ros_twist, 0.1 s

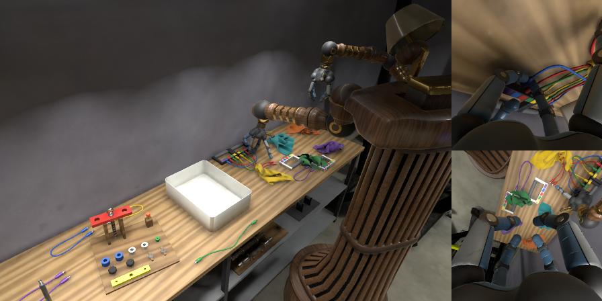R 547 64 486, 1 0 -100, 99 14 1, 44, tips 0 -32 178, 31 0 179, 0 31 178, -32 0 179. L 751 354 18, -19 31 -93, -82 -57 -3, 163, tips 0 148 155, 10 2 175, 0 -34 132, -18 0 181. Base. Camera -900 1091 1170, 80 -26 -54, -28 -96 5

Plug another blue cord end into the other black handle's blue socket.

right_twist: {linear: {x: 0.000, y: 0.000, z: 0.000}, angular: {x: 0.00, y: 0.00, z: 0.00}}
right_gripper: {position: 0.044}
right_thumb: {thumb_x: 0.000, thumb_y: 0.000, thumb_z: 0.000}
right_index: {index_x: 0.000, index_y: 0.000, index_z: 0.000}
right_middle: {middle_x: 0.000, middle_y: 0.000, middle_z: 0.000}
right_ring: {ring_x: 0.000, ring_y: 0.000, ring_z: 0.000}
left_twist: {linear: {x: 0.000, y: 0.000, z: 0.000}, angular: {x: 0.00, y: 0.00, z: 0.00}}
left_gripper: {position: 0.163}
left_thumb: {thumb_x: 0.000, thumb_y: 0.000, thumb_z: 0.000}
left_index: {index_x: 0.000, index_y: 0.000, index_z: 0.000}
left_middle: {middle_x: 0.000, middle_y: 0.000, middle_z: 0.000}
left_ring: {ring_x: 0.000, ring_y: 0.000, ring_z: 0.000}
cmd_vel: {linear: {x: 0.000, y: 0.000}, angular: {z: 0.00}}
